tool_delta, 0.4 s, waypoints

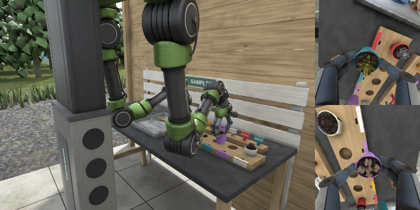R 316 388 945, 0 100 -1, -85 0 -52, 49, tips 0 -32 145, 12 34 147, -12 34 147. L 153 386 1127, 0 100 0, 63 0 78, 49, tips 0 33 145, 12 -32 146, -12 -33 146. Base. Camera 1320, 0 25 97, 100 1 0

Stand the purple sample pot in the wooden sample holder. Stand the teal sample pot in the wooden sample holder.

R506419514501499500486t500507498i500495499m500494499 L450530500500500511486t500493498i500505499m500506499 B500500500
